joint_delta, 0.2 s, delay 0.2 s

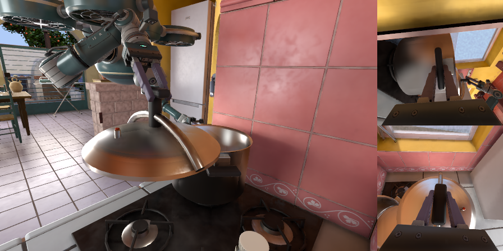R joints 31 63 -5 114 39 -97 -133, 408 -431 435, 59 -38 -71, -54 -84 1, 30. L joints -3 12 -14 71 131 -43 143, 376 50 208, 69 -73 0, 0 0 100, 16. Torso joints 868. Camera 609 -795 486, -32 91 -28, 94 34 4

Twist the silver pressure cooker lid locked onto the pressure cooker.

R572432407558537515444470 L502500499500500500501484
